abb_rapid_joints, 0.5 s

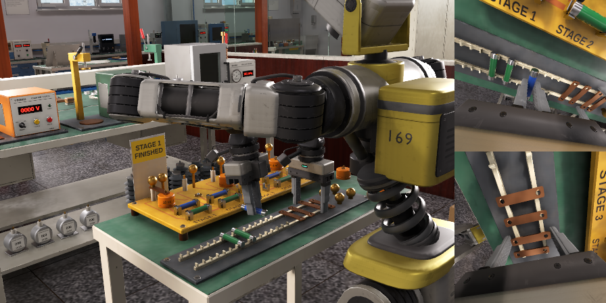R joints 74 35 -101 132 68 -85 8, 266 -93 20, 0 0 -100, 100 2 0, 77. L joints 95 35 -111 127 -87 71 -82, 279 97 59, -17 -3 -98, 16 -99 0, 12. Torso joints 390. Base. Camera -460 820 483, 73 -63 -27, -66 -75 -3
T_ROB_R: MoveAbsJ [74.5,35.1,-100.5,132.2,67.5,-84.7,8.4], vmax, fine, tool0;
T_ROB_R: g_MoveTo 77.3;
T_ROB_L: MoveAbsJ [95.2,35.1,-111.0,126.7,-87.2,71.3,-82.0], vmax, fine, tool0;
T_ROB_L: g_MoveTo 12.4;
Set_torso [389.9];
Set_base [0.0,0.0,0.0];

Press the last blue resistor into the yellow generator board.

T_ROB_R: MoveAbsJ [74.0,34.6,-100.7,131.6,66.8,-84.5,8.7], vmax, fine, tool0;
T_ROB_R: g_MoveTo 67.3;
T_ROB_L: g_MoveTo 0.0;
Set_base [0.1,-0.1,0.0];
